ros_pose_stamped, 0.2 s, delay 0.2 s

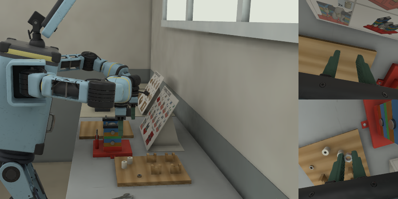R 386 -209 149, 0 -2 -100, 23 97 -2, 16. L 546 226 100, 1 0 -100, -14 -99 0, 35. Base. Camera 70 -1742 648, 27 94 -22, 96 -27 3
right_pose: {position: {x: 0.3858, y: -0.2092, z: 0.1490}, orientation: {x: -0.114, y: -0.993, z: 0.008, w: 0.001}}
right_gripper: {position: 0.0163}
left_pose: {position: {x: 0.5462, y: 0.2263, z: 0.1003}, orientation: {x: -0.997, y: 0.071, z: -0.004, w: 0.000}}
left_gripper: {position: 0.0355}
base: {forward: 0.0000, left: 0.0000, turn_left: 0.000}

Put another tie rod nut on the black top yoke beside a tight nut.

right_pose: {position: {x: 0.3582, y: -0.1288, z: 0.1844}, orientation: {x: 0.285, y: -0.958, z: 0.006, w: -0.001}}
right_gripper: {position: 0.0094}
left_pose: {position: {x: 0.5464, y: 0.2264, z: 0.1003}, orientation: {x: -0.997, y: 0.071, z: -0.004, w: 0.000}}
base: {forward: 0.0000, left: 0.0001, turn_left: 0.000}
